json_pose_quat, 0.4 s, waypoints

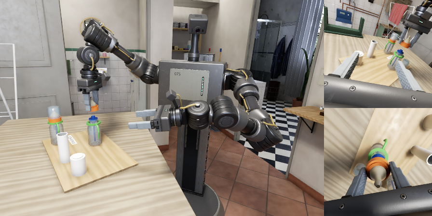R 536 -310 185, 0 0 -100, 99 17 0, 49. L 619 -54 194, 22 -96 -15, -97 -24 10, 80. Base. Camera 1174 255 428, -89 -35 -29, -37 93 2
{"right": {"position": [0.536, -0.310, 0.185], "rotation": [0.000, -0.644, -0.765, 0.001], "gripper": 0.049}, "left": {"position": [0.619, -0.054, 0.194], "rotation": [0.431, 0.616, -0.442, 0.489], "gripper": 0.080}, "base": [0.000, 0.000, 0.000]}

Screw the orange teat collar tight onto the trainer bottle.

{"right": {"position": [0.536, -0.309, 0.185], "gripper": 0.041}, "left": {"position": [0.584, -0.149, 0.143], "rotation": [0.454, 0.562, -0.538, 0.433], "gripper": 0.074}}
